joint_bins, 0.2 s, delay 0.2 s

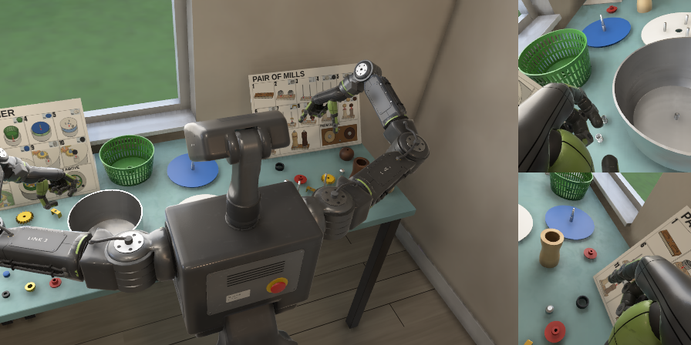R joints 89 70 -72 69 119 -87 -37, 480 -417 221, -19 18 -97, 71 71 -1, 72, tips 15 -12 123, 16 106 124, 6 44 74, -10 40 66, -21 39 59. L joints 84 64 -88 67 132 -80 -52, 472 369 110, -32 -21 -92, -55 83 0, 20, tips 17 -22 106, 17 -71 108, 6 -43 74, -10 -40 66, -21 -39 59. Torso joints 369. Base. Camera -544 219 1079, 68 -30 -67, -35 -94 6

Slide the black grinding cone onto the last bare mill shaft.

128 128 128 128 128 128 128 191 128 128 128 128 128 128 128 128 128 128 128 128 128 128 128 116 117 131 88 130 113 98 52 128 128 128 128 128 128 128 128 128 128 128 128 128 128 128 128 128 128 128
